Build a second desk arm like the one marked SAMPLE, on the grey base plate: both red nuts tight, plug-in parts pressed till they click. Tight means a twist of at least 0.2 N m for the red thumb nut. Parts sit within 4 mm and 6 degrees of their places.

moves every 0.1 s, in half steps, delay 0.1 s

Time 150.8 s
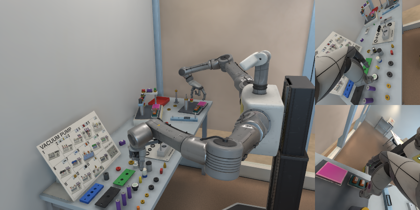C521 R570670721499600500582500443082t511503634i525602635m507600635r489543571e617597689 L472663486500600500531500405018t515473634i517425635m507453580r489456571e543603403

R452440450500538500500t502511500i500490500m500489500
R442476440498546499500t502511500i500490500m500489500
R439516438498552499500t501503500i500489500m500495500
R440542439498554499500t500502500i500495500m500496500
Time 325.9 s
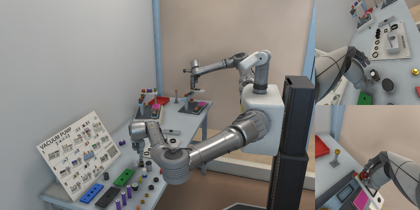C521 R565659753498600500514500599014t516535634i529567636m506563634r489545561e643595688 L468683539500600500521500402048t513481634i526416635m507417635r489457572e510630435

Rt502518494i496489497m500493497r499500500
Rt500499500i501499500m500499500r500499501
Ri501499500m500501500
Rt500499500i501500500
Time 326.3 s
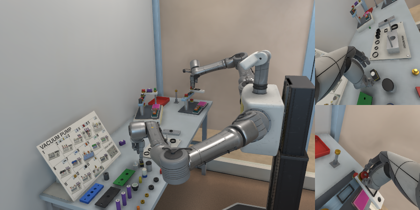C521 R565659754498600500514500599016t516534634i528569636m506564635r489546561e643595688 L468683539500600500521500402048t513481634i526416635m507417635r489457572e510630435

Rm500501500
Rt500500499i501501500m500501500
Rt499496500i500504499m500506500
Rt499492500i498508499m500511500r500498505
